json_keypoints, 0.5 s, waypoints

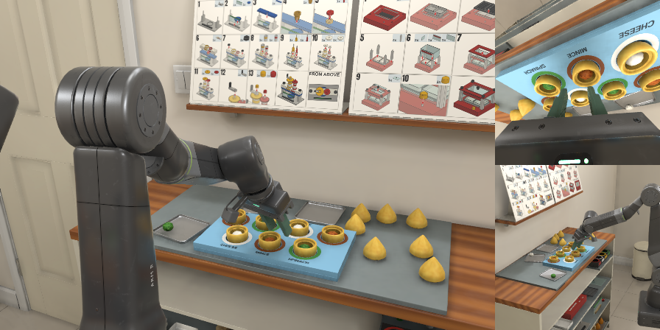R 567 -136 899, 41 -24 -88, 50 87 0, 36. Base. Camera -307 -278 1385, 91 22 -35, 22 -98 -4
{"arm": {"points": [517.5, -107.3, 1004.9, 553.0, -160.2, 899.5, 580.8, -112.1, 899.3]}, "base": [0.0, 0.0, 0.000]}

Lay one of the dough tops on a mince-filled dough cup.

{"arm": {"points": [551.1, -229.6, 1020.2, 564.3, -280.3, 905.0, 593.0, -205.8, 903.3]}}
